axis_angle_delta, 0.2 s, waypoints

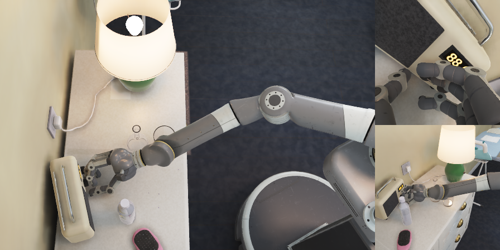R 508 815 73, 24 92 -32, 78 2 63, 38, tips 0 -63 177, 30 -20 143, 0 -2 169, -30 -20 143. Camera 33 813 1423, 33 -26 -91, -48 -87 8

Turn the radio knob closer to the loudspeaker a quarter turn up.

position: -0.2 0.0 -0.2; rotation: -0.64 -0.42 0.65 0.2; gripper: 3.7; thumb: 0.0 0.1 0.0; index: 0.0 0.0 0.1; middle: 0.0 0.1 -0.2; ring: 0.0 0.0 0.1
